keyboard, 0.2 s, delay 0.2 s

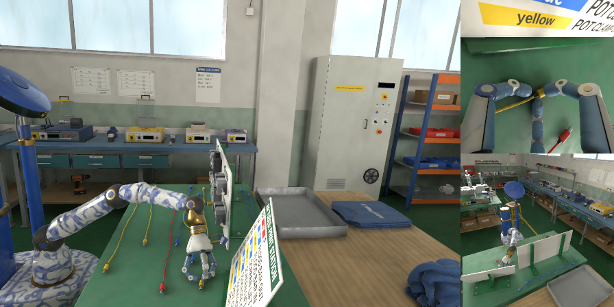R -61 639 797, 20 82 -54, -69 -28 -67, 22, tips 0 -19 131, 17 10 132, -16 10 132. Base. Camera 647, 1 24 97, 100 -4 0

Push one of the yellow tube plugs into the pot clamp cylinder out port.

> x8 thumb 0 1 0 index -2 -1 0 middle 2 -1 0
